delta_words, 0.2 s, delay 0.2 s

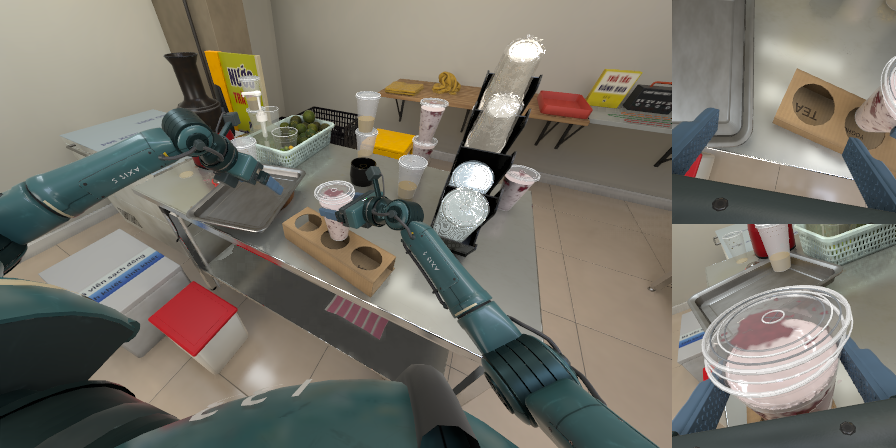R 4 390 514, -64 37 67, 72 0 69, 89. L -191 324 512, 27 80 53, 89 1 -46, 110. Base. Head 18 42. Camera 575, 0 67 74, 100 0 0

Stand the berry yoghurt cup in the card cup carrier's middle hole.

R right 1 down 60 away 2 tipnear 1 close 5 L down 1 away 1 tipaway 0 B500500500
